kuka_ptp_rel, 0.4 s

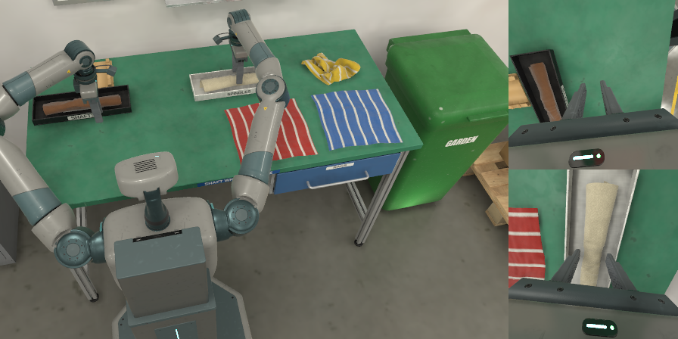R joints 114 30 -112 46 -69 98 -77, 761 -384 906, 0 0 -100, 100 0 0, 61. L joints 127 32 -98 95 -58 98 -26, 558 152 992, 0 -1 -100, -100 0 0, 34. Torso joints 443. Base. Camera -653 -50 2195, 58 -18 -80, -23 -97 5

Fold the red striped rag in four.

R: PTP_REL {A1 4.88, A2 1.47, A3 0.87, A4 2.22, A5 0.36, A6 4.68, A7 1.12}
R: GRIP(47.3)
